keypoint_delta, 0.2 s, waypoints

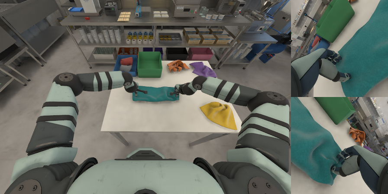R 229 593 429, 0 100 0, 5 0 100, 29, tips 13 21 104, 17 63 105, 3 61 105, -10 57 102. L -69 592 444, 0 100 0, -1 0 -100, 50, tips 13 -8 105, 18 -70 105, 3 -71 105, -10 -72 102. Base. Head 0 56. Camera 1410, 0 83 56, 100 0 0

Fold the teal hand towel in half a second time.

R498501500499500493500500502t500499500i500500500m500498501r500499500 L499501499499499496500500505t500501500i500500500m500500500r500500500 B500500500
